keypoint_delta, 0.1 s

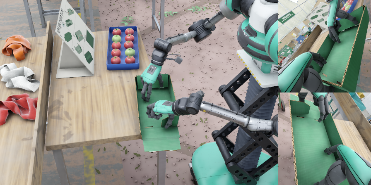R 50 977 1264, 9 99 12, -65 15 -75, 96, tips 16 -6 124, 24 105 124, 6 105 125, -10 40 66, -21 39 60. L 62 967 1058, -27 96 9, 76 27 -60, 67, tips 15 -5 124, 23 -87 125, 6 -87 125, -10 -40 66, -21 -39 60. Base. Camera 1003, -1 61 79, 100 2 0

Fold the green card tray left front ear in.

R496517502508492505514503514t499499499i500500500m497498502r499500500l500500500 L496501546508498494509508485t500497500i500500500m500500500r500500500l500500500 B500500500
